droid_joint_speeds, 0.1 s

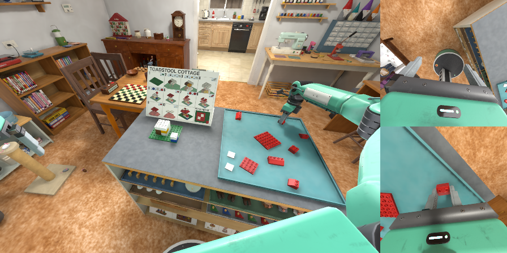R joints 91 61 -109 49 -77 76 -40, 628 -697 25, 0 0 -100, 44 -90 0, 31. L joints 111 77 -88 124 108 -106 73, 416 378 265, -1 0 -100, 39 -92 0, 110. Torso joints 625. Base. Camera 135 -19 561, 71 -16 -68, -22 -98 0

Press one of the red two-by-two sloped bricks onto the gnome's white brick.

[0.00, 0.00, 0.00, 0.00, 0.00, 0.00, 0.00, 1.00, 0.00, 0.00, 0.00, 0.00, 0.00, 0.00, 0.00, 0.00, 0.000, 0.000, 0.000, 0.00]
